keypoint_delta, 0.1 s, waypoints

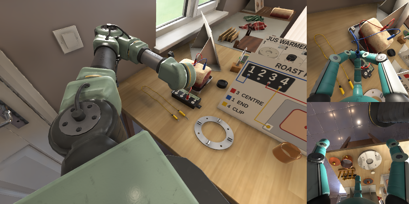R 495 302 -267, 0 100 0, -15 0 99, 142, tips 0 -82 147, 71 41 147, -71 41 147. L 112 399 515, 13 62 77, 64 -65 41, 8, tips 0 11 146, 9 -7 145, -11 -7 144. Base. Head 57 48. Camera 1425, 0 74 67, 100 0 0

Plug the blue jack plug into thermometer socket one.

R501500500498501501498499501 L507592485507491504501475521t502481488i485521485m501502499 E498500
